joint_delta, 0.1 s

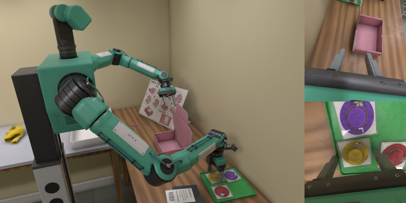R joints 41 24 -47 69 43 -88 27, 659 -238 25, 0 -2 -100, 3 -100 2, 88. L joints 87 56 -110 88 139 -52 -84, 609 255 220, -1 -71 -70, -100 1 0, 50. Torso joints 773. Base. Camera 145 -1055 807, 23 90 -37, 96 -27 -5

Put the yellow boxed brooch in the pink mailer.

R500501500499500500499497 B500500500
